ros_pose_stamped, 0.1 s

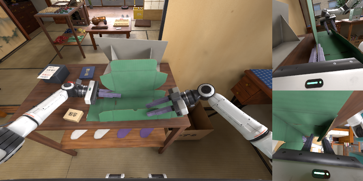R 418 -64 803, -6 88 -46, -100 -3 7, 39. L 520 98 796, 4 -98 -20, -100 -4 -2, 3. Base. Head 0 50. Camera 146 0 1276, 64 0 -77, 0 -100 0
right_pose: {position: {x: 0.4183, y: -0.0639, z: 0.8028}, orientation: {x: -0.603, y: 0.607, z: 0.392, w: 0.338}}
right_gripper: {position: 0.0386}
left_pose: {position: {x: 0.5200, y: 0.0976, z: 0.7962}, orientation: {x: 0.556, y: -0.542, z: 0.461, w: 0.431}}
left_gripper: {position: 0.0026}
base: {forward: 0.0000, left: 0.0000, turn_left: 0.000}
head: {pan: 0.000, tilt: 0.872}

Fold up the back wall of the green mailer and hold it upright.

right_pose: {position: {x: 0.4219, y: -0.0650, z: 0.7978}, orientation: {x: -0.612, y: 0.599, z: 0.372, w: 0.358}}
right_gripper: {position: 0.0378}
left_pose: {position: {x: 0.5167, y: 0.0948, z: 0.7950}, orientation: {x: 0.550, y: -0.547, z: 0.455, w: 0.436}}
left_gripper: {position: 0.0003}
head: {pan: -0.003, tilt: 0.872}
